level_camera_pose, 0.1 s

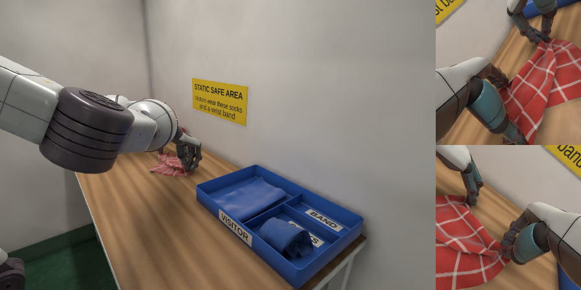R -117 442 900, 0 100 0, 76 -1 65, 0, tips 22 49 153, 32 64 154, 7 62 155. L -213 457 1072, 2 100 2, -99 2 13, 118, tips 21 11 152, 30 -129 154, 5 -126 155. Base. Camera 477, 0 36 93, 100 -1 0
R471610475500600500576499565000t500500500i500500500m500500500 L447614518502600502401502513118t500500500i500500500m500500500 B500500500

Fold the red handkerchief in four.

R471611475t503530487i497483492m500489494 L447615518501600502401501513119m500498501
